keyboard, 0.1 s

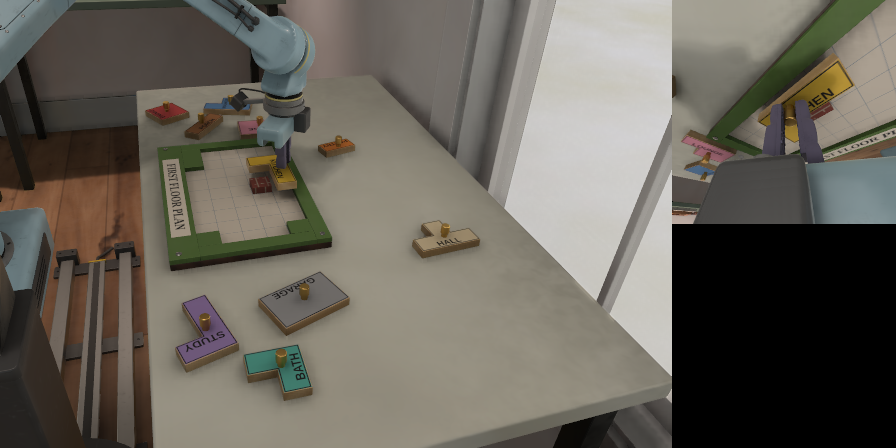R -72 475 899, 0 100 -1, -25 -1 -97, 12. Base. Camera 537, 2 57 82, 100 -4 0

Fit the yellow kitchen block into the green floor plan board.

> f3 s1 x12
